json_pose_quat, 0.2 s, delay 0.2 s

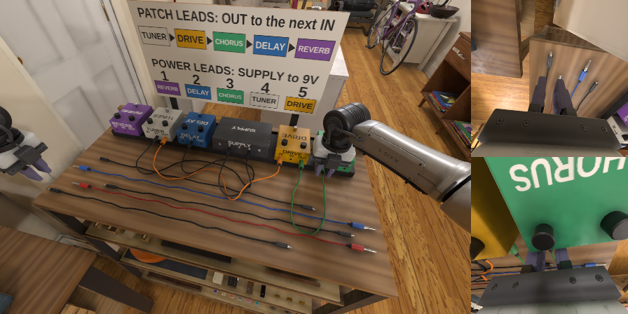R 671 -138 53, 1 -1 -100, 0 -100 1, 20. L 449 603 93, 0 0 -100, 100 -3 0, 17. Base. Camera 237 19 517, 66 16 -73, 23 -97 0
{"right": {"position": [0.671, -0.138, 0.053], "rotation": [0.003, 1.000, -0.001, 0.007], "gripper": 0.020}, "left": {"position": [0.449, 0.603, 0.093], "rotation": [0.000, -0.719, -0.695, -0.001], "gripper": 0.017}, "base": [0.000, 0.000, 0.000]}

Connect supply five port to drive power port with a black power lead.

{"right": {"position": [0.644, -0.132, 0.091], "rotation": [0.000, 0.993, -0.120, 0.007], "gripper": 0.017}, "left": {"position": [0.476, 0.591, 0.093], "rotation": [0.000, -0.721, -0.692, -0.002]}}
